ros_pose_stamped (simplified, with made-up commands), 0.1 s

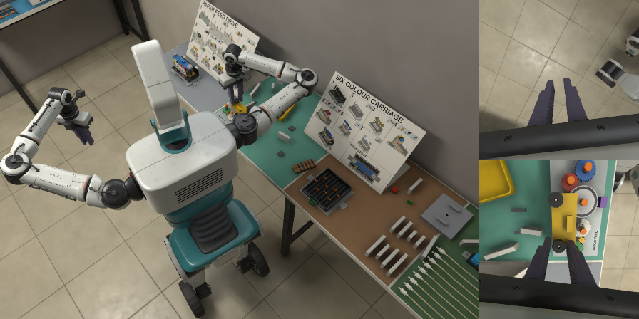R 353 -375 898, 0 0 -100, 0 100 0, 30. L 470 261 937, 0 0 -100, -69 -72 0, 19. Base. Camera -701 169 2150, 51 -26 -82, -52 -85 -6
right_pose: {position: {x: 0.3533, y: -0.3745, z: 0.8982}, orientation: {x: -0.001, y: 1.000, z: 0.000, w: 0.002}}
right_gripper: {position: 0.0300}
left_pose: {position: {x: 0.4697, y: 0.2609, z: 0.9368}, orientation: {x: -0.928, y: 0.373, z: 0.001, w: 0.000}}
left_gripper: {position: 0.0185}
base: {forward: 0.0000, left: 0.0000, turn_left: 0.000}

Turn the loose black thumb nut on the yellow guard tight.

right_pose: {position: {x: 0.3534, y: -0.3747, z: 0.8980}, orientation: {x: -0.217, y: 0.976, z: 0.001, w: 0.002}}
left_pose: {position: {x: 0.4696, y: 0.2610, z: 0.9369}, orientation: {x: -0.928, y: 0.373, z: 0.001, w: 0.001}}
